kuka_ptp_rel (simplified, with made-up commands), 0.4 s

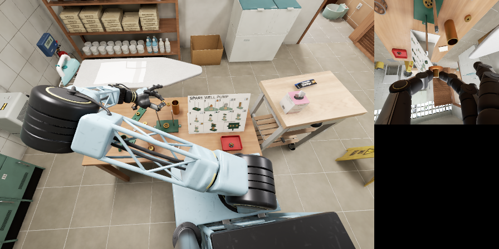R joints -73 62 -43 99 -10 52 40, 622 260 1106, 23 -73 -64, 97 21 12, 10, tips 0 -19 175, 30 95 176, 0 14 178, -30 95 176. Torso joints 747. Base. Camera 3 194 1881, 49 -7 -87, -15 -99 0

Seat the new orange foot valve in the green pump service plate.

PTP_REL {A1 0.15, A2 7.47, A3 2.55, A4 -2.63, A5 3.14, A6 -3.28, A7 2.92}
GRIP(0.0)
SET_base({forward 0.3, left 0.0, turn_left -0.02})
